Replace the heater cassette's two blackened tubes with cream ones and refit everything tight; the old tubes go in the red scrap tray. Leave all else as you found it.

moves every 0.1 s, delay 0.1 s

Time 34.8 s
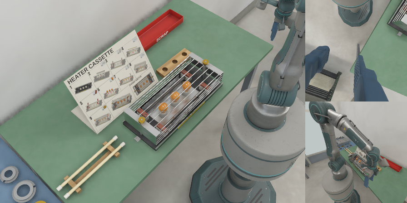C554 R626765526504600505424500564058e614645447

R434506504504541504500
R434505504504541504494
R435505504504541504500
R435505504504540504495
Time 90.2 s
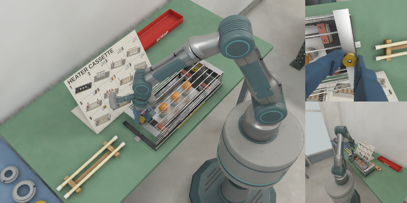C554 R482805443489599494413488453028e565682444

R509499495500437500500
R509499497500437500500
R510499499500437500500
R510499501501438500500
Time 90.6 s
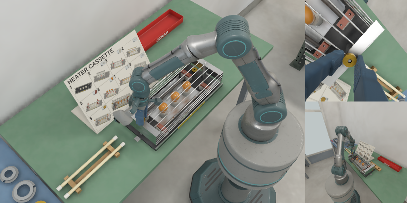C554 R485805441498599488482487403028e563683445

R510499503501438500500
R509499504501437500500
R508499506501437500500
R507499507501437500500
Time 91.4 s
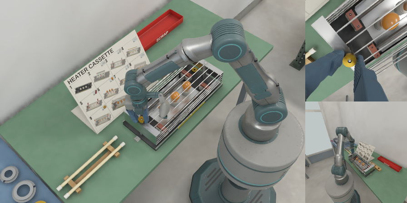C554 R490805445513599499599487502028e559686444

R497499508501438501500
R496499507501437501500
R494499505501437501500
R494499504501440501500
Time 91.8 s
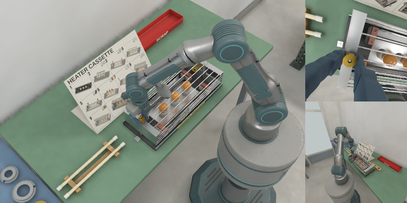C554 R488805448507599510552488584028e561685442

R496499502501460501500
R499499501501483501500
R500499500
hold
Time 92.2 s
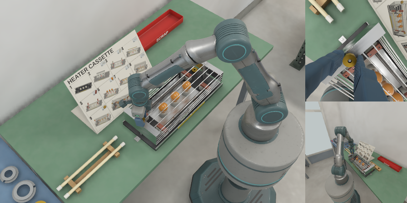C554 R487805448503599512519488597028e562684442

hold
R501498501500500500510
R502498502500505500500
R506497502501525501500
R510496500501548501500
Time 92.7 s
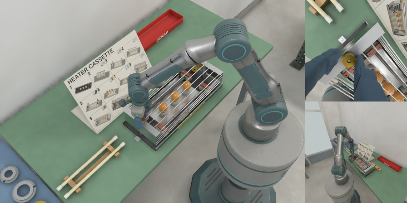C554 R487805449503599511524488596038e562684442

R511496496500560500500
R509498494499563500500
R507500491499563500500
R505499490499563500500
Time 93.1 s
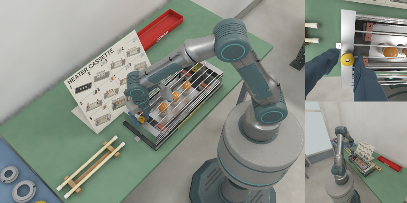C554 R490804447510599506587488547038e561684443

R502498489499562500500
R500498490499562500500
R498499490499563500500
R496499491499563500500
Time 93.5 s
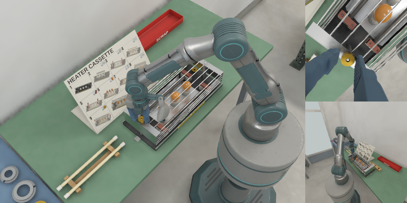C554 R490804442511599495587488452038e561685444

R494499493499563500500
R493498494499562501500
R492498496500562501500
R491498498500562501500
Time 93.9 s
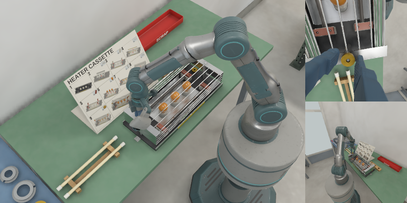C554 R487804440504599488528488405038e562684444

R491499501499563501500
R491499503499563501500
R493498506499562500500
R494498507500562500500
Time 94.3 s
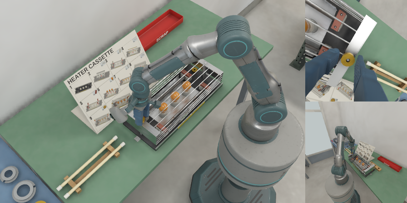C554 R483804441494599489444488418038e563683445

R495498509500562501500
R497498509501563501500
R500498510500563500500
R502499510500563500500
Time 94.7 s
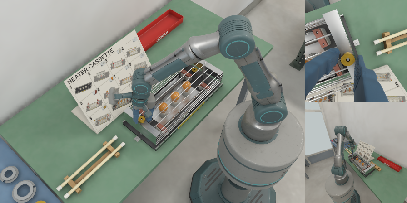C554 R481804445488599499401488502038e565682443

R504499511500563500500
R506499509501563500500
R509500507501562500500
R510500504500558500481
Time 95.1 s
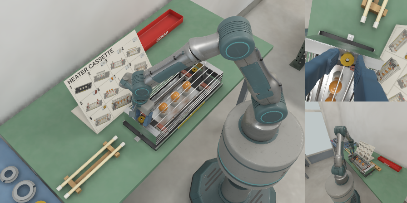C554 R482804448491599508431488571038e564683443

R508500501500538500500
R504500498500512500500
R500500496501478500500
R497499496500453500500
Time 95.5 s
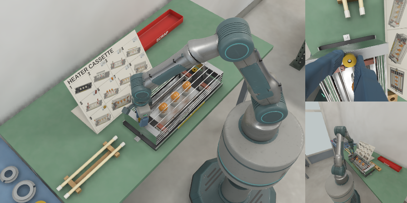C554 R484805448495599511464488592028e564683442

R496499494500439500500
R497499493500437500500
R499499493501438500500
R501499493500440500500
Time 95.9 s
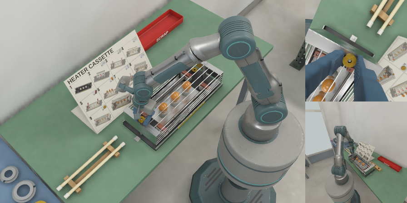C554 R482805446489599504407488536028e565682443

R502499493500439500500
R504499493500438500500
R506499493500437500500
R507499494500437500500
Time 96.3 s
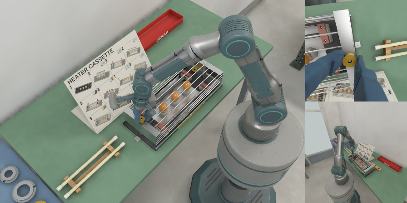C554 R483805443489599494413488453028e565682444

R508499496501437500500
R509499497501438500500
R510499499501438500500
R510499501500437499500
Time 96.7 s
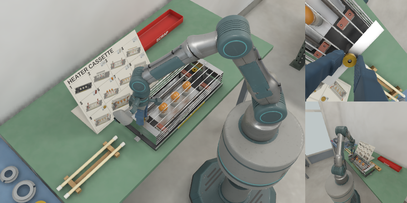C554 R486805441499599488492488401028e563684445

R509499503501437499500
R509499504501437500500
R507499506501437500500
R506499507501438500500
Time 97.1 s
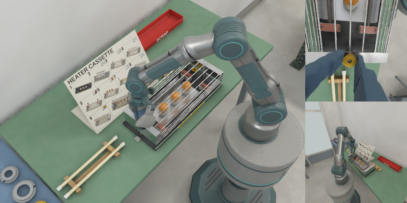C554 R488805442508599490564488424028e561685445

R505499508501438500500
R503499508501437500500
R501499508501437500500
R499499508501437500500
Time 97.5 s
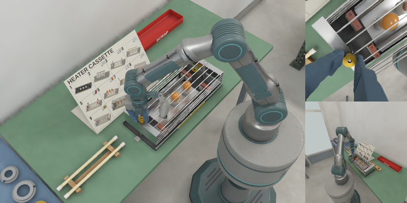C554 R490805445512599501598487512028e560686443

R498499507501438501500
R496499506501438501500
R495499505501437500500
R495499504501440500500
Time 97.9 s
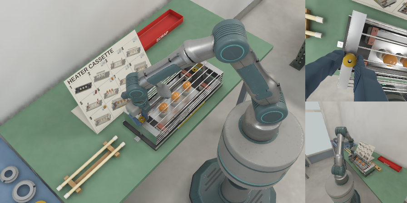C554 R488805448508599510562488578028e560685442

R497497502500460501500
R499496501500483501500
R501496500
hold
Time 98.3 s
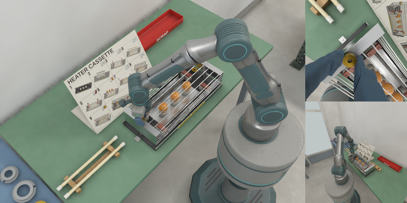C554 R487804448502599512519488597028e562684442

hold
R501498500500500500500
hold
R501495500
R502487500
R501480497500503500500
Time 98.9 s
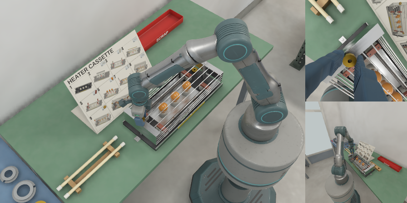C554 R487804448502599512520488597028e563684442

R499476490500510500500
R495482480499520500500
R491495469499531501500
R489507462498538501500
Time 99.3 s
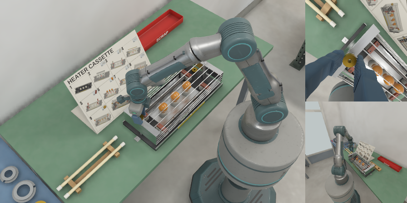C554 R485796444504599511533488594028e565682440

R488512458498541500500
R489513458499541500500
R489517458500541499500
R491526465500535499500
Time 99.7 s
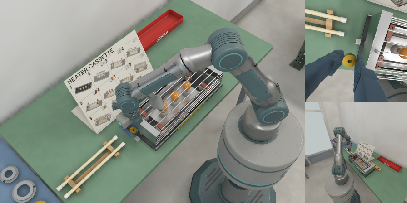C554 R480800428509599508578488562028e556688435

R494542477499523500500
R498552490499511500500
R501552497499504501500
R502544499
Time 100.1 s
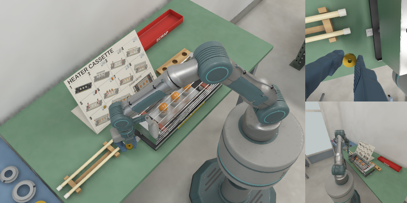C554 R477816418512599505594487531028e546697430

R502532500
R501522500
R501515501
R501509501500500500500
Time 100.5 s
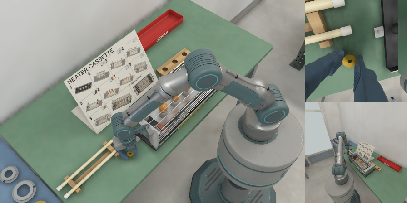C554 R477831417512599504595488530028e540703428

R502503500
hold
hold
hold
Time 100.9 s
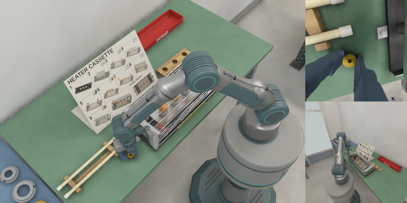C554 R477834418512599504595487530028e538705428

R501499501500500500510
R501499501500500500507
hold
hold
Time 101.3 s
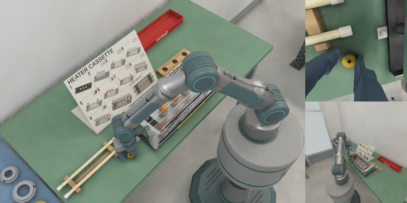C554 R477834418512599504595487530037e538705428

hold
R503496500
R504493500
R504486500
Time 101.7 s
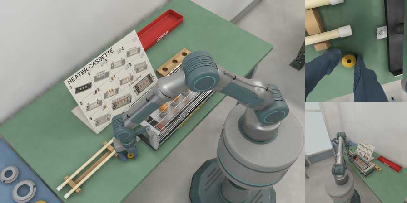C554 R477833418512599504595487530035e539704428

R502478500
R501464500
R501451500
R502440501500501500500
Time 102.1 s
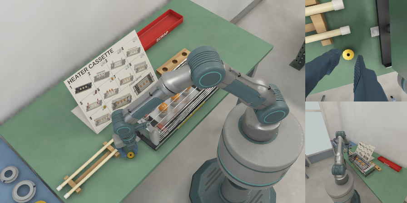C554 R478820418512599504595488530035e545698429

R503437503500504500500
R506448511502516501500
R511465519503530502500
R515483525504541502500
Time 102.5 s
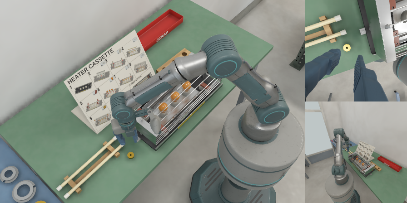C554 R480799422511599504599489509035e555689433

R516493528504545502500
R517498528504545502500
R517499528504545502500
R516498528504545503500
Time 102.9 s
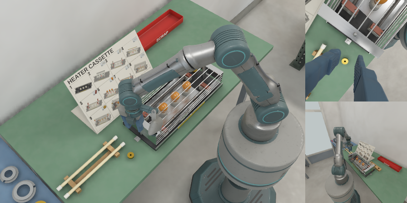C554 R486798433510599503585493448035e561685438

R516498528504545503500
R516498528503545503500
R517498527503545502500
R516498527503545502500
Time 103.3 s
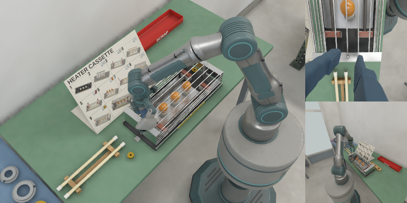C554 R491798443508600502544498410035e566682442

R516498528503545502500
R516498528503545502500
R516498528502545502503
R516498527502545502500
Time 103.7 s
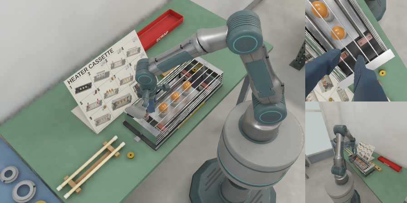C554 R497798454507600501481503402035e571679446

R516499528502545502500
R517499528503544502500
R517498528502545502500
R516498528502545502500
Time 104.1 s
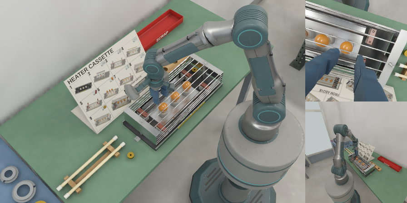C554 R503798465504600500427504432038e576678450

R516498528502545502500
R516499528502545501500
R516498527501545501500
R516498527501545501500
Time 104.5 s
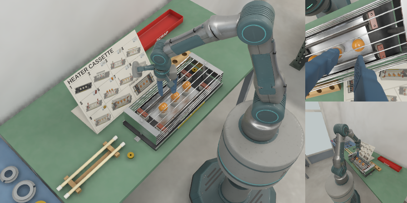C554 R510797478502600500400502498038e581676454

R516498528501545502500
R516499527501543501500
R515500525500540501500
R511506517500529501500
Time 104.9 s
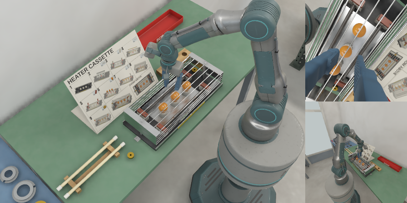C554 R515797488500600499414501550038e584675456

R507511510501516500500
R503509503501506499500
hold
R501499499
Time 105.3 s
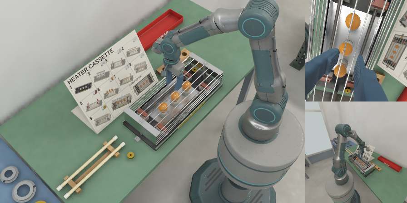C554 R517801492500600500427500568038e583676458

hold
hold
R501499500
hold
R501500500
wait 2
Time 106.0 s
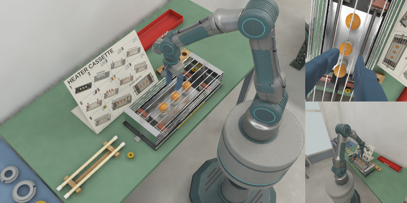C554 R517801492500600500427500568038e583676458

hold
R501505499
R501513499500500501500
R501520500
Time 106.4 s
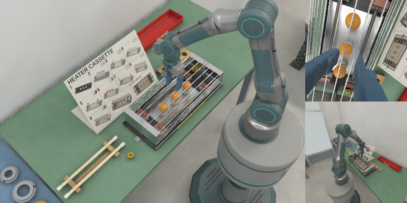C554 R518803491500600500427500568038e583676458

R501521500
R502518499
R503513498
R503506498
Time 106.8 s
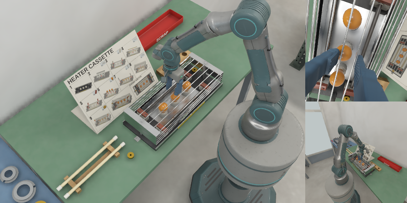C554 R518812491500600500427500568038e577679461

hold
hold
R501499499500500500484
hold
hold
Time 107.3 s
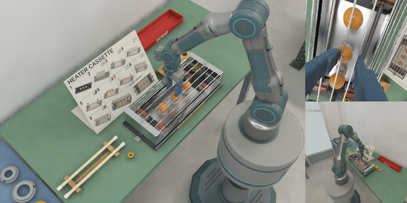C554 R518812491500600500426500568038e577679461

hold
hold
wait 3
R501490500
R501481500
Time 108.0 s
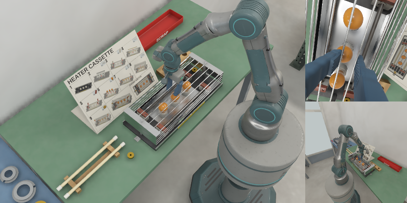C554 R518812491500600500426500568031e577679461

R501469500
R502461499
R501459500
R501462500
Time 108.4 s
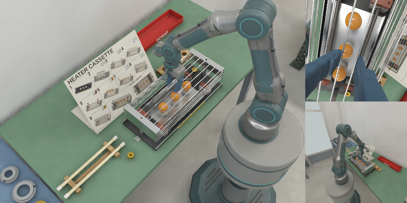C554 R518801491499600500427499568031e585675457

R501464500
R503464502
R509467513500496500500
R517475525500492500500
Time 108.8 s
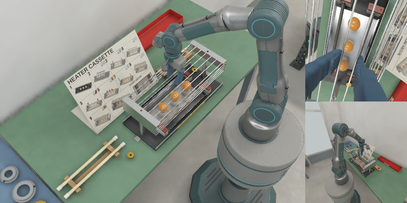C554 R518789491499600500426499568031e590673454

R525485539500489499500
R530493546500488499500
R532497549500487498500
R532498549501487499500
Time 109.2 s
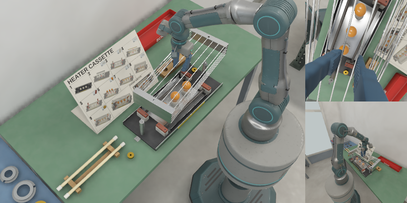C554 R526783505498600500417499555031e595673456

R532498549501488499500
R532498549501488499500
R532498549501487498500
R531497549501487498500
